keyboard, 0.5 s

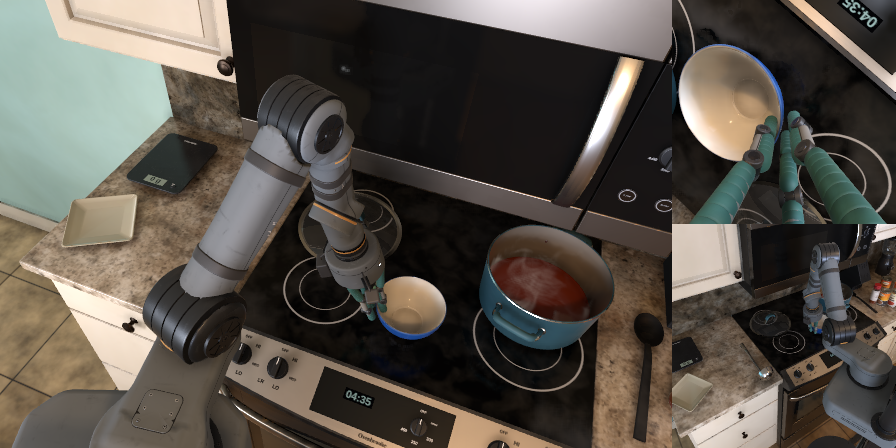R 109 897 601, 29 96 0, -48 15 -86, 17. Base. Camera 971, 2 73 68, 100 -3 0

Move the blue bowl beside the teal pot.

> d72 f11 w9 q10 x16
